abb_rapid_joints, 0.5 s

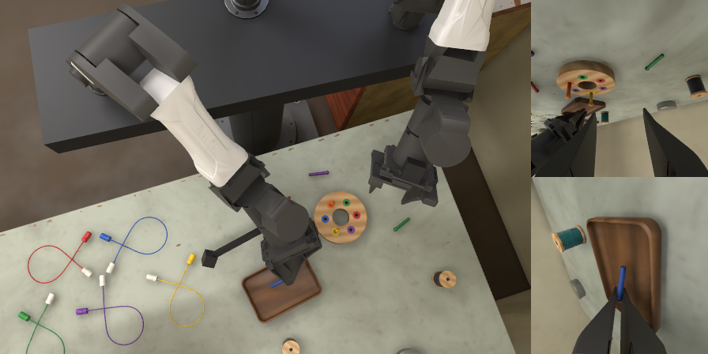R joints 36 34 117 -21 97 -61, 503 -49 825, 69 35 -64, -70 9 -71, 6. L joints 20 -2 135 2 81 -9, 399 154 894, 59 -38 -71, 54 84 0, 56. Camera 490 -92 1686, -21 5 -98, 23 97 1
T_ROB_R: MoveAbsJ [36.3,33.6,117.4,-20.9,97.3,-60.8], vmax, fine, tool0;
T_ROB_R: g_MoveTo 6.4;
T_ROB_L: MoveAbsJ [20.3,-1.9,135.4,2.4,81.3,-9.2], vmax, fine, tool0;
T_ROB_L: g_MoveTo 55.8;

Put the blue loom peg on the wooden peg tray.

T_ROB_R: MoveAbsJ [36.2,35.2,116.5,-21.8,97.3,-60.8], vmax, fine, tool0;
T_ROB_R: g_MoveTo 1.9;
T_ROB_L: MoveAbsJ [14.9,-8.8,135.8,10.3,77.6,-13.4], vmax, fine, tool0;
